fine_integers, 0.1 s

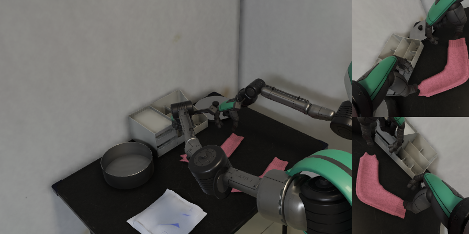R 714 -51 804, -1 1 -100, 92 39 -1, 42, tips 15 19 124, 24 75 125, 6 75 125, -10 40 66, -22 39 60. L 727 122 827, 1 -1 -100, -88 47 -1, 42, tips 15 -18 124, 24 -75 125, 6 -75 125, -10 -40 66, -21 -39 60. Base. Camera -214 663 1679, 72 -38 -57, -51 -86 -7
71365,-5135,80379,-17183,-26082,-66,4152,1516,1871,12405,2359,7536,12533,598,7511,12495,-991,4035,6619,-2153,3943,5976,72667,12165,82658,-16191,26912,-163,4194,1521,-1820,12405,2388,-7516,12524,586,-7513,12493,-991,-4002,6635,-2147,-3928,5983,0,0,0

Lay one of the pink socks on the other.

71393,-5491,79928,-17190,-26076,-79,4197,1527,1845,12406,2357,7554,12536,595,7528,12500,-996,4084,6590,-2130,3945,5988,72641,12086,81806,-16196,26905,-160,4231,1535,-1796,12407,2344,-7466,12526,583,-7532,12498,-993,-4002,6641,-2124,-3931,5992,0,-7,-3
